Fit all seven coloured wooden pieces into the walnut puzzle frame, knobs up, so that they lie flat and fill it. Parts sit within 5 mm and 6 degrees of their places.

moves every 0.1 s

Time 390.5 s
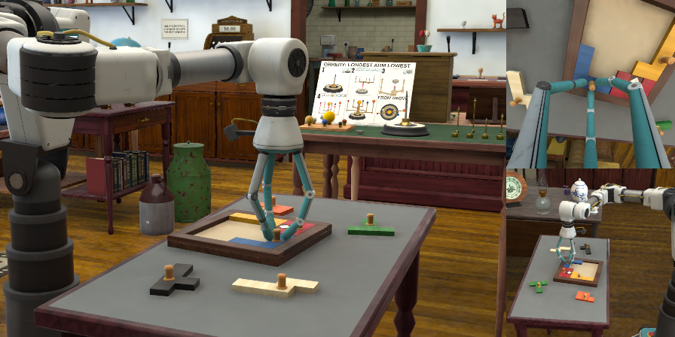C511 R508582538499600499569501572019t500485699i514509699m486508699e433512488

R500487500
R500483498t500499500
R499480491500502500500t500499500m499500500
R499479481500504500500
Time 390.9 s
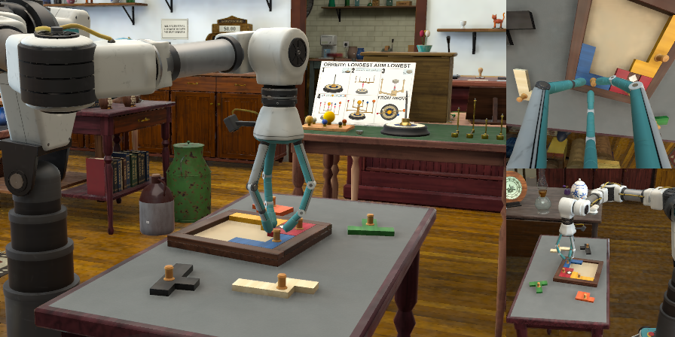C511 R509578538499600499570501572023t500482699i516510699m485509700e433510487

R499482467500506500500
R499486457500507500500
R499491447500509500500e477492485
R498495440500510499500
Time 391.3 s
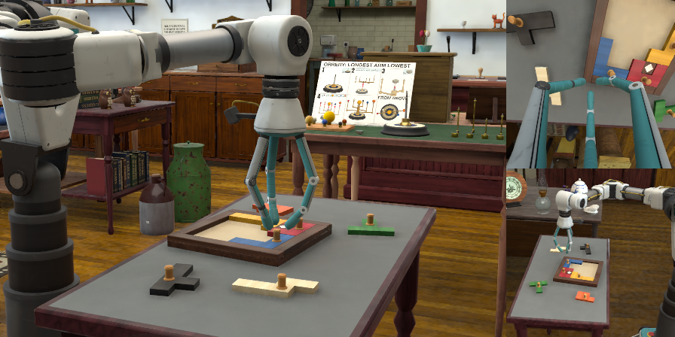C511 R509573524499600500575501566024t500482699i516510699m484509700e428508484

R498497436500511499500
R498499436500511499500
R499502438499511499500
R499506443499510500500
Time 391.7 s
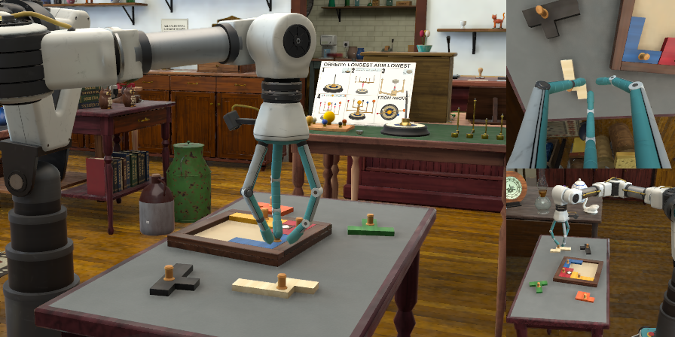C511 R509573504500600500582500557024t500482699i516510699m484509700e421507480

R499510451499508500500
R499512461499507500500
R499511474
R499509485500503499500
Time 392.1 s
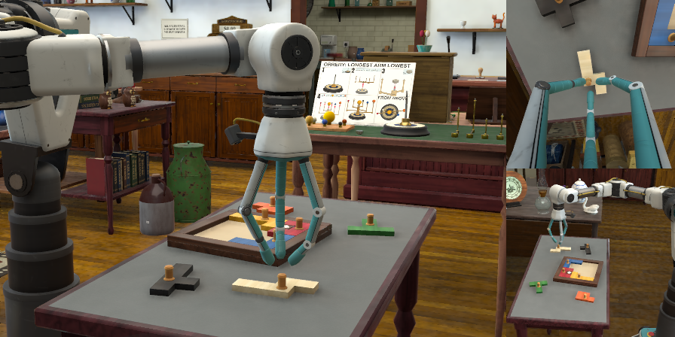C511 R509577492499600500586501551024t500482699i516510699m484509700e418508478

hold
hold
hold
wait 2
R499504502
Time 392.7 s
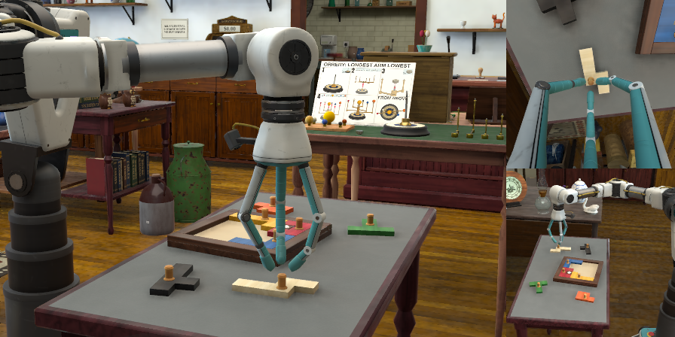C511 R509578491500600500587500550024t500482699i516510699m484509700e417508478

R499508502e502502501
R500513502499500500500e502503501
R500514501
R500512501
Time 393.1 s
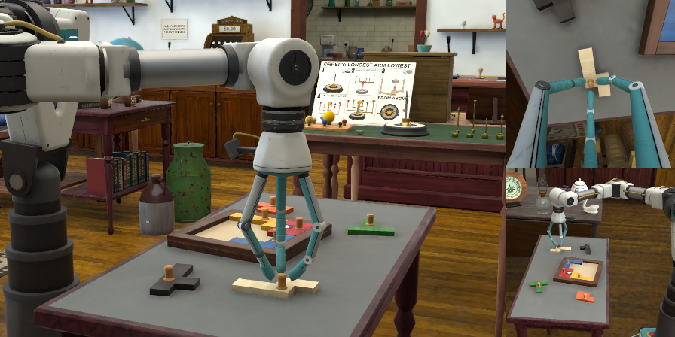C511 R509582491500600500587500550024t500482699i516510699m484509700e417509478

R500509501
hold
hold
hold
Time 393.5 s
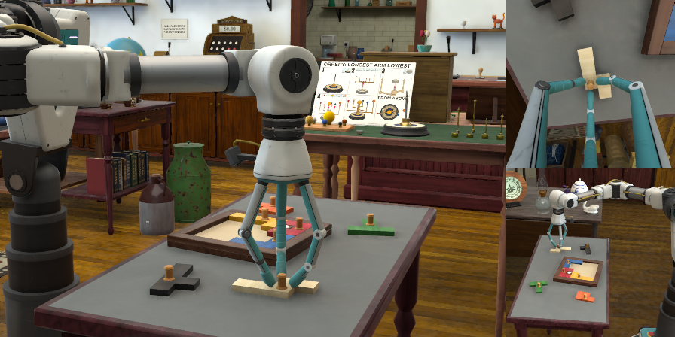C511 R509584491500600500587500550024t500482699i516510699m484509700e417510478

hold
R499499501t500502500i498499500m503498500
Rt500505500i496498500m505497500
R499500501
Rt500505500i496498500m505497500
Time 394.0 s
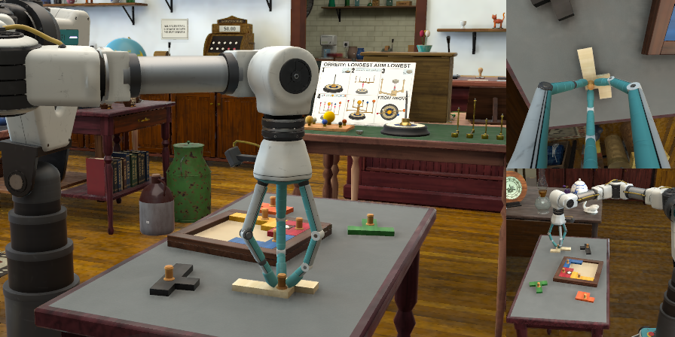C511 R509585491500600500587500550015t500487699i513508699m489506700e417510478

Rt500504500i496498500
R499498502500499500500i496497500
R498495505500496500500t500504499i496497499m506497498
R497492508500490500500t500508497i490494496m512493495
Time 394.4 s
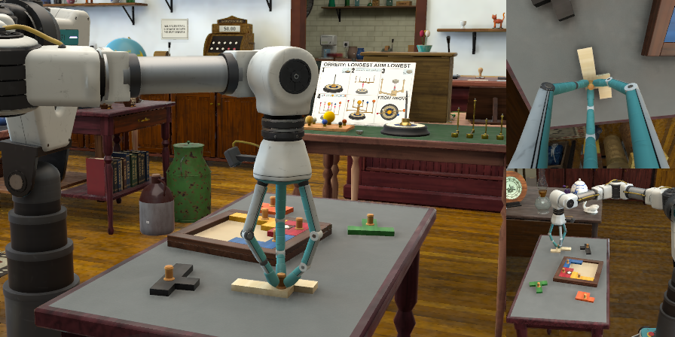C511 R509584491500600500586500552009t500490699i510506700m491505700e417510478

R495486515500481500500t500512495i486492493m517491492
R493480521500471500500t500510496i487493494m514492494
R491475529500462501500t500510496i487493494
R490472533500455501500t500512496i484491493m516489493
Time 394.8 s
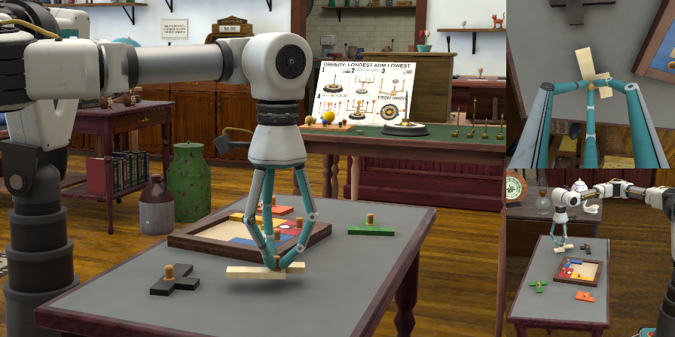C511 R507579497500600500567500575006t500491698i509506699m493505699e417509478

R489472537500450501500t500513495i482490492m518489492e502489500
R488474538500448501500m518488491e502489500
R488480539500447501500i481490492m519488491e501491500
R487486539500446501500t500514495i481489491e501495500
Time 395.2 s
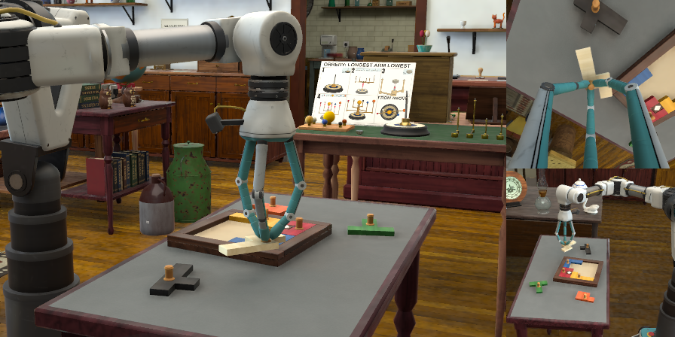C511 R503572508500600499518501598006t500491698i509506699m493504699e417505478

R488492539501446501500e503498501
R488496539501446501500t500514494i480489490m520487490e503500501
R488498539501446501500t500515494m521487490e504501502
R488498539501446500500e506501503
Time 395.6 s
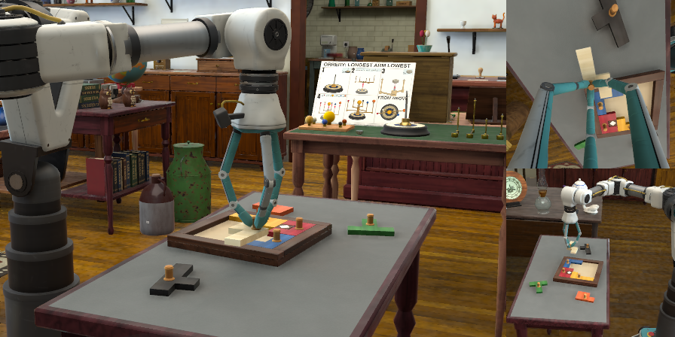C511 R500571520499600500461500592006t500491698i509506698m492504699e419505478

R487498540501446500500i479488490m522487489e506501503
R487499540501446500500t500516494e508501504
R487499539501446501500i478488490m523486489
R488499539501446501500
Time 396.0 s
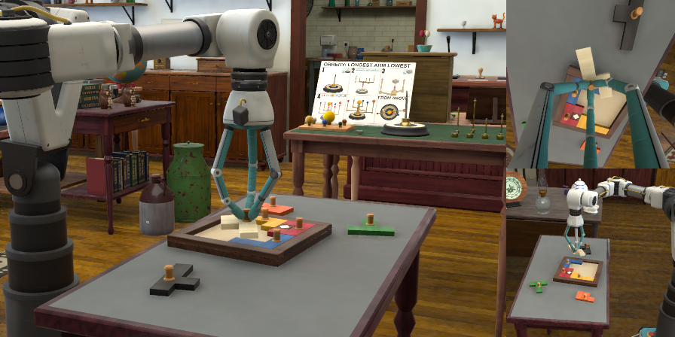C511 R496571531499600500418499557006t500491698i509506698m492504699e421505480

R488499539501446501500
R488499539501446500500
R488500538501448500500
R488502535501451500500e511501506
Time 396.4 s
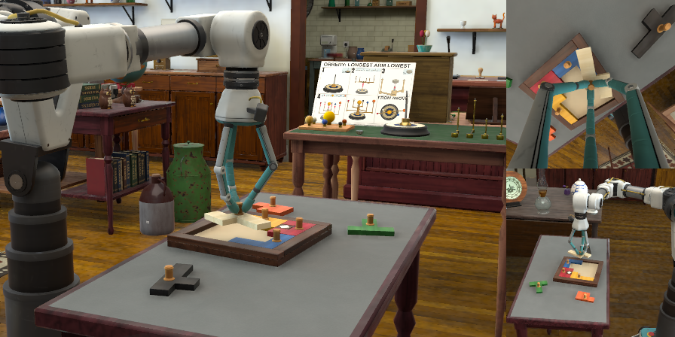C511 R493571541498600500401498510006t500491698i509506698m492504699e425506482

R490506531501457500500
R492510525500465500500
R494514518500476500500
R496516511500486500500
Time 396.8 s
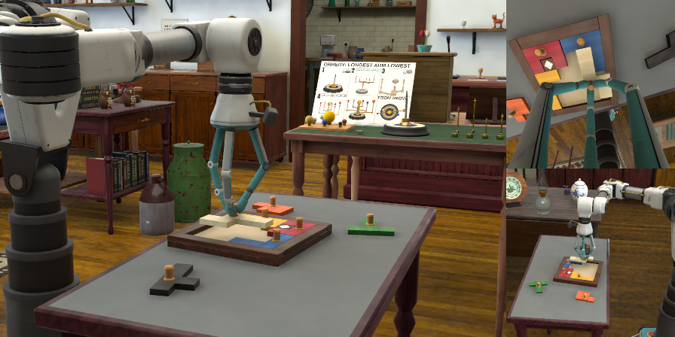C511 R490574550498600500405498468006t500491698i509506698m492504699e428507484

R498515506500493500500
R499511503
R499506502
hold
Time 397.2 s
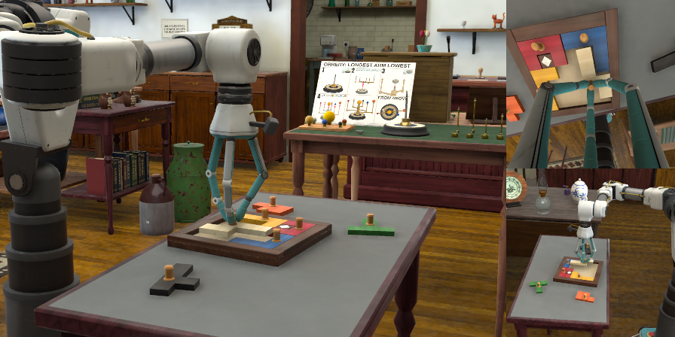C511 R489578551498600500407498464006t500491698i509506698m492504699e429509484

hold
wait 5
R500500501499502500500
R500502502499504501500
R500503502
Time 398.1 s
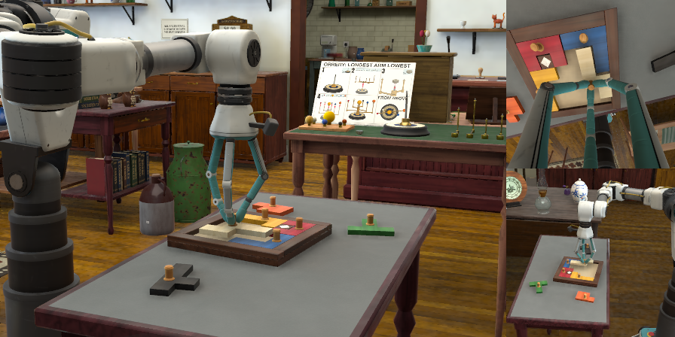C511 R490578551498600499406498465006t500491698i509506698m492504699e429509484

R500504502
R499504501
R499505500
R500505499
